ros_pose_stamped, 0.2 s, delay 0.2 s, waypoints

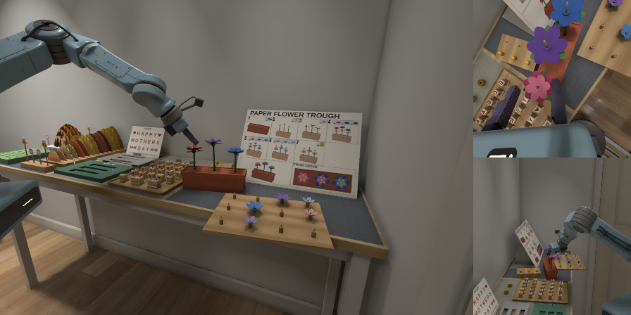R 640 136 952, 63 3 -78, 5 -100 1, 54. Camera 538 -556 1084, 33 91 -26, 94 -34 2
pose: {position: {x: 0.6404, y: 0.1355, z: 0.9523}, orientation: {x: -0.942, y: -0.025, z: -0.334, w: 0.005}}
gripper: {position: 0.0541}

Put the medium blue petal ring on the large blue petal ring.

pose: {position: {x: 0.6470, y: 0.1016, z: 0.9684}, orientation: {x: -0.941, y: -0.028, z: -0.336, w: 0.006}}
gripper: {position: 0.0533}
